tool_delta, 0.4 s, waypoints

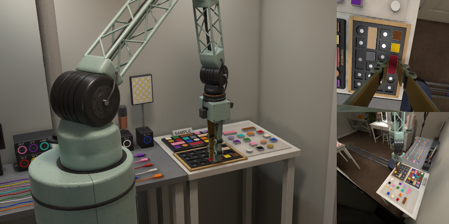R 159 760 1692, 0 100 0, 36 0 -93, 27. Base. Camera 795, -1 32 95, 100 4 0

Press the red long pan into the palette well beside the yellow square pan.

R500500500500500499515 B500500500
